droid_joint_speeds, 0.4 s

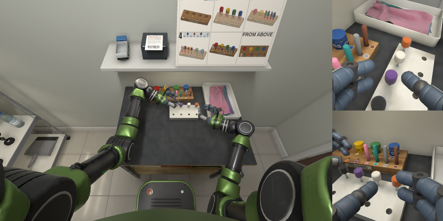R joints 26 -9 112 76 -94 25, 537 -215 124, 87 37 -33, 39 -92 0, 22, tips 0 -21 146, 12 19 147, -12 19 147. L joints -9 26 73 67 -108 24, 614 -65 109, 29 -80 -53, -94 -34 0, 33, tips 0 26 145, 12 -24 147, -12 -25 147. Torso joints 595. Base. Head 0 57. Camera 103 -1 787, 54 0 -84, 0 -100 0

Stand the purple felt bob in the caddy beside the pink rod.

[0.08, -0.20, 0.15, 0.02, 0.03, -0.06, 0.82, 0.000, 0.000, 0.000, 0.000, 0.000, 0.000, 0.000, 0.000, 0.000, -0.08, 0.07, -0.17, -0.01, 0.07, -0.08, 0.74, 0.000, 0.000, 0.000, 0.000, 0.000, 0.000, 0.000, 0.000, 0.000, 0.000, 0.000, 0.000, 0.000, 0.00, 0.00]
